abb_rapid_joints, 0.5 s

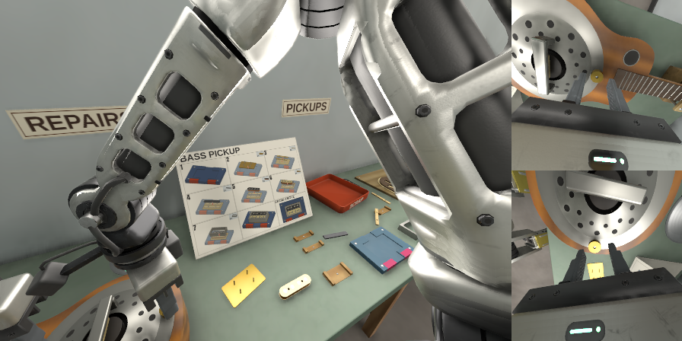R joints 146 -5 -138 111 -29 43 135, 339 -5 119, 0 0 -100, 96 27 0, 42. L joints 128 43 -126 123 -71 70 -118, 358 170 118, 0 0 -100, 11 99 0, 39. Torso joints 397. Base. Camera 117 -49 441, 75 -48 -45, -54 -84 0
T_ROB_R: MoveAbsJ [145.9,-5.4,-137.5,111.3,-28.7,42.9,135.2], vmax, fine, tool0;
T_ROB_R: g_MoveTo 42.0;
T_ROB_L: MoveAbsJ [127.6,43.2,-125.8,123.0,-71.1,69.8,-118.3], vmax, fine, tool0;
T_ROB_L: g_MoveTo 39.1;
Set_torso [397.1];
Set_base [0.0,0.0,0.0];

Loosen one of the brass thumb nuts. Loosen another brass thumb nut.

T_ROB_R: MoveAbsJ [146.0,-5.4,-137.7,111.5,-28.5,42.8,135.5], vmax, fine, tool0;
T_ROB_R: g_MoveTo 39.0;
